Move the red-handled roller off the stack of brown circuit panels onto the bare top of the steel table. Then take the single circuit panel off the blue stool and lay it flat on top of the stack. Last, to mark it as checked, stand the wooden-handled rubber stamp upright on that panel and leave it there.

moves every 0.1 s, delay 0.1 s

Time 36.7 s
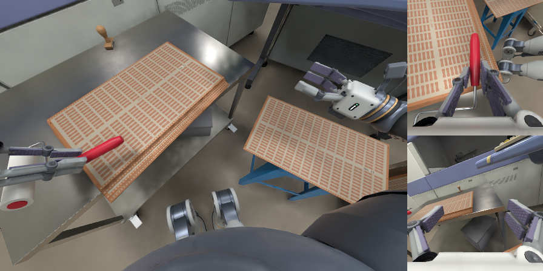C567 R566568317426504568564535568105e625528223 L424573272552580530558492419023e378525190

R521522458494508517460 L459501547503486504500
R521522458494508517460 L458501547503485504500
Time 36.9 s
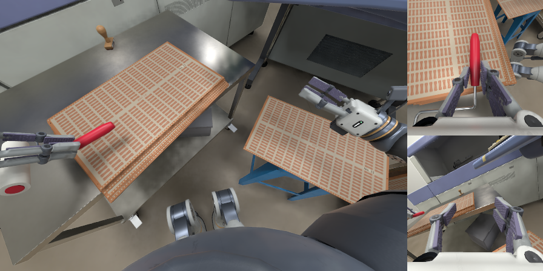C567 R570572309430498572563545563070e623530217 L416573281548580535565494424023e377525195

R521522458494509517467 L458501548502485504500
R520521458494510516500e491503481 L459501547502486504500
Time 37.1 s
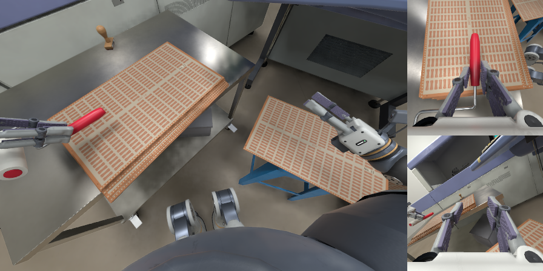C567 R576578299437492577560557555030e621531212 L406573292541581542574497433023e376525201

R519521457494510516500e496497490 L459501547503486504500
R519521457494510516500e499498497 L459502546503486504500
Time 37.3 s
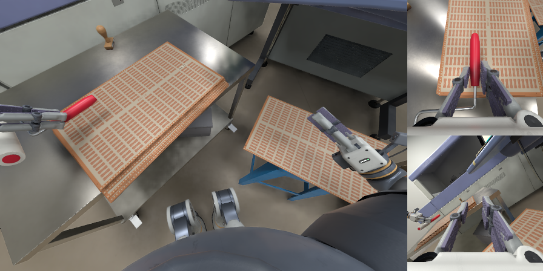C567 R579582290444489582557566548030e619531209 L398574302536581546579499439023e375525208

R519521458494511515500e500501500 L460502546503485504500
R519520458494512515500e499506499 L459501547503485504500
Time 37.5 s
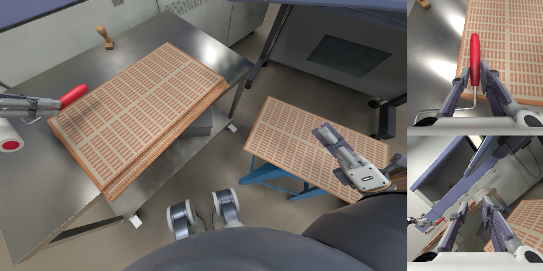C567 R582585284450487585554572543030e619531208 L392574308532581549583501445023e375525214

R519520457493512515500e498508497 L459500547503485503500
R518520457493512515500e498511497 L459500547502486504500
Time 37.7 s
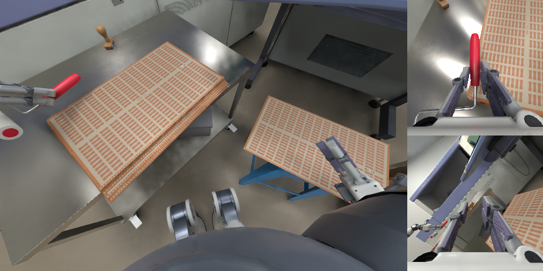C567 R587590273461486591549581534030e619532208 L382574320524580554589503455023e376525221

R518521457493512515500 L458501547502486504500
R518521457493512514500 L459504546502486504500
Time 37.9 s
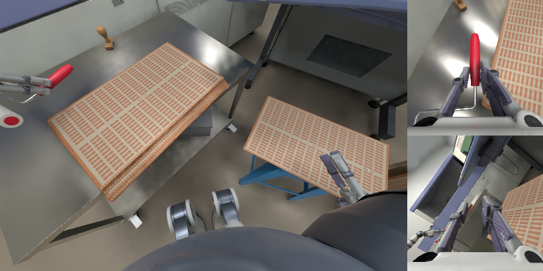C567 R589593267467487594544585527030e617534206 L376574327519581556592505461023e377526230

R519521458493513514500 L465513539503487504500
R520522458493513514500 L473526530502490504500
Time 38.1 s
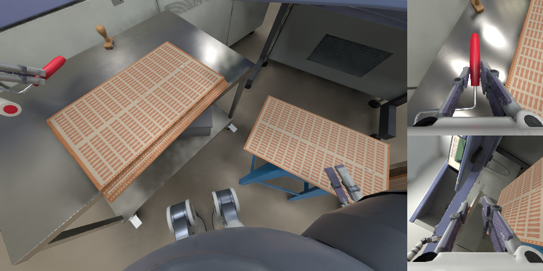C567 R593596258477489597538590520030e614537202 L369575336513580558595507469023e380526239

R520523460493513513500e493517496 L485531516
R520524462493514513500e496519502 L493529506501497501500
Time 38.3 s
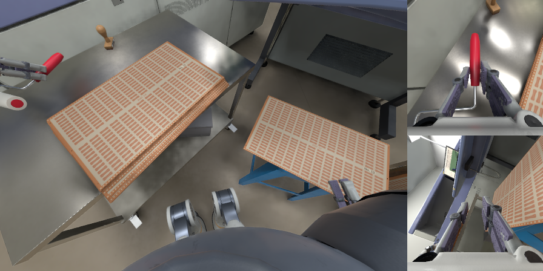C567 R597601250486491599531594513030e612540199 L364581341508580560596509475023e382529244

R523527466492514513500e494520500 L499522501
R525530469493515513500e485520490 L500517500500499500522
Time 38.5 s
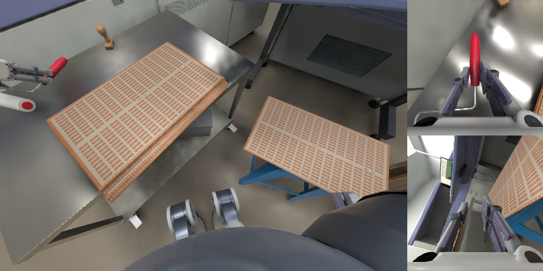C567 R602607241499496600521598504030e611544200 L363588342507579561597509477023e383531244

R528533474494515512500e485524493 L500509500
R530536480496515512500e485529499
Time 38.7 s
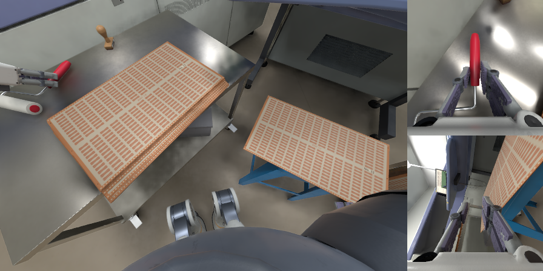C567 R605612237506500600515599500030e607549198 L363590342507579561597509477023e383532245

R533538487499516510500e487539510
R533537493502515508500e486545519
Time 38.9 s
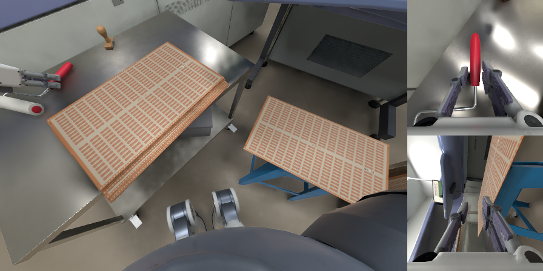C567 R611619233515502599507600497030e604556199 L363590342507579561597509477045e383532245

R527529498503512505500e489541523
R518519501502509503500e492529520
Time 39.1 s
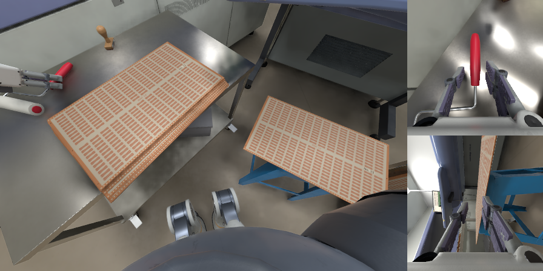C567 R617626232524501597502600499030e601565203 L363590342507579561597509477045e383532245

R510509502e498515511
R505503501e500505504
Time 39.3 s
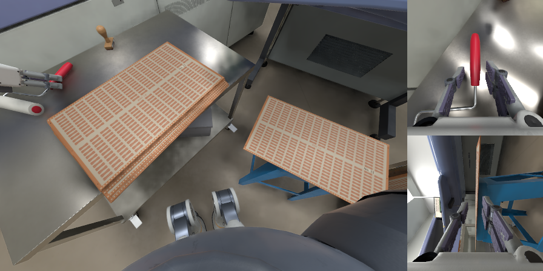C567 R620629232529500596500600500030e600569206 L363590342507579561597509477045e383532245

R503501500500501500500e500501501
R501500500
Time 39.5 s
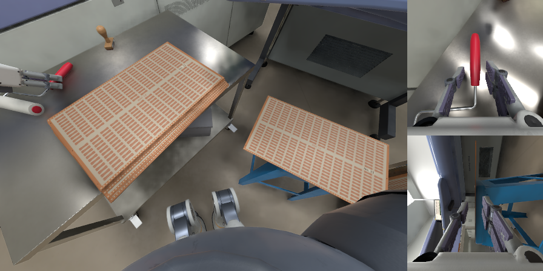C567 R621629232530500595500600500030e600569206 L363590342507579561597509477045e383532245

hold
R502500503500500500486 L500498498
